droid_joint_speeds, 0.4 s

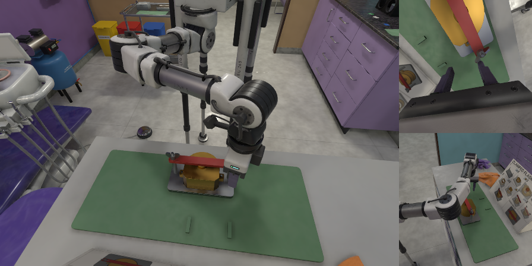R joints 12 102 -87 90 103 -93 -12, 692 309 131, -2 0 -100, -100 -1 2, 56. Torso joints 633. Base. Camera 965 335 565, -61 -29 -74, -41 91 -1

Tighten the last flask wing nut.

[0.17, -0.01, 0.03, 0.09, 0.00, -0.01, -0.48, 0.49, 0.001, 0.000, 0.000, 0.000]
